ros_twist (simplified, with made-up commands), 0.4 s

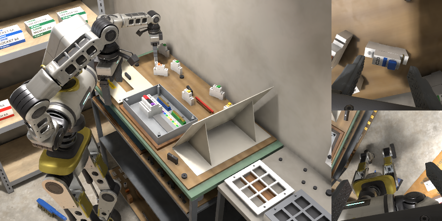R 297 -167 533, 0 0 -100, 0 -100 0, 110. L 220 725 111, 0 0 -100, -28 96 0, 64. Base. Camera 664 -1083 1281, -16 74 -66, 98 19 -3

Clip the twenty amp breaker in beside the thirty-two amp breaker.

right_twist: {linear: {x: 0.000, y: 0.000, z: 0.000}, angular: {x: 0.00, y: 0.00, z: 0.00}}
right_gripper: {position: 0.110}
left_twist: {linear: {x: 0.003, y: 0.000, z: -0.096}, angular: {x: -0.01, y: 0.02, z: -0.01}}
left_gripper: {position: 0.064}
cmd_vel: {linear: {x: 0.000, y: 0.000}, angular: {z: 0.000}}
